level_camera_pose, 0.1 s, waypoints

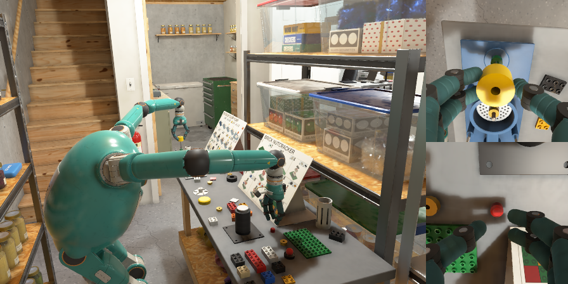R 208 626 1118, 0 100 1, -38 -1 93, 22, tips 0 -20 145, 12 19 146, -12 19 146. L -236 567 2123, -1 100 0, 95 1 30, 30, tips 0 24 145, 12 -23 147, -12 -23 147. Base. Camera 683, -1 27 96, 100 3 0
R552657530500600501462499593022t500500500i500500500m500500500 L441642781499600500595501530030t500500500i500500500m500500500 B500500500

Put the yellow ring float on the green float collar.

L441644781500600501596500529015t500490497i500508497m500508497 B500501500
